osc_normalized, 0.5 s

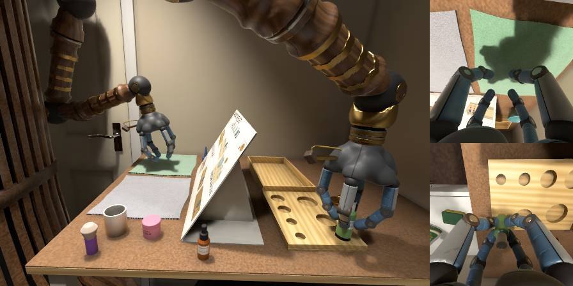R 853 -341 70, 0 0 -100, 79 61 0, 24, tips 0 -22 178, 22 0 178, 0 22 178, -22 0 178. L 393 140 66, 28 -1 -96, -64 74 -19, 52, tips 0 36 179, 36 0 179, 0 -36 179, -35 0 179. Base. Camera 484 -701 349, 14 95 -27, 99 -14 4

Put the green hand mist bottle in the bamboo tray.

[0.000, 0.000, -0.050, 0.000, 0.000, 0.000, 0.90, 0.000, 0.000, 0.000, 0.000, 0.000, 0.000, 0.000, 0.000, 0.000, 0.000, 0.000, 0.000, 0.000, 0.000, 0.000, 0.000, 0.000, 0.000, 0.47, 0.000, 0.000, 0.000, 0.000, 0.000, 0.000, 0.000, 0.000, 0.000, 0.000, 0.000, 0.000, 0.000, 0.000, 0.000]
